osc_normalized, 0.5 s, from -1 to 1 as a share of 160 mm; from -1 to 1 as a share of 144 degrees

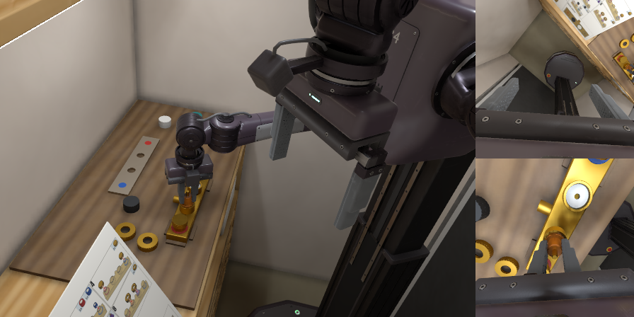R 370 -229 80, 0 0 -100, -100 -2 0, 21. L 354 230 532, 0 0 -100, 19 -98 0, 110. Base. Camera 564 512 809, -31 -73 -61, -94 31 11

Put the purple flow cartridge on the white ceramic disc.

[0.002, -0.002, 0.021, 0.000, 0.000, 0.000, 0.44, 0.000, 0.000, 0.000, 0.000, 0.000, 0.000, -1.00, 0.000, 0.000, 0.000]
